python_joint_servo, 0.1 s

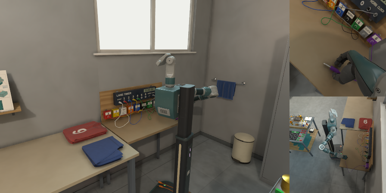R joints 94 130 -126 111 -78 28 146, 219 -493 822, -1 9 -100, 100 1 -1, 26, tips 15 27 124, 24 67 125, 6 67 125, -10 40 66, -21 39 59. Torso joints 707. Base. Camera -601 1145 1556, 59 -76 -26, -79 -61 0
arm.servo_j([1.637, 2.268, -2.204, 1.932, -1.361, 0.488, 2.550])
arm.gripper.move(0.026)
arm.move_thumb(0.015, 0.027, 0.124)
arm.move_index(0.024, 0.067, 0.125)
arm.move_middle(0.006, 0.067, 0.125)
arm.move_ring(-0.010, 0.040, 0.066)
arm.move_little(-0.021, 0.039, 0.059)
torso.move(0.707)
base.move(0.000, 0.000, 0.000)

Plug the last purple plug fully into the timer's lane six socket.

arm.servo_j([1.640, 2.255, -2.230, 1.924, -1.369, 0.464, 2.555])
arm.move_index(0.024, 0.068, 0.125)
arm.move_middle(0.006, 0.068, 0.125)
arm.move_ring(-0.011, 0.040, 0.066)
